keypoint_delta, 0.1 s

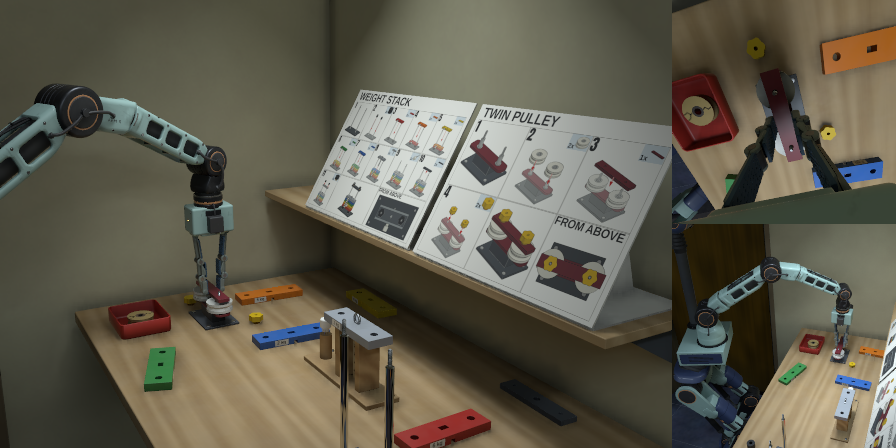R -282 541 1583, 0 100 0, 87 0 49, 25. Camera 628, 0 25 97, 100 0 0

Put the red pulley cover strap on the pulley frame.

R500504500510499506490499494
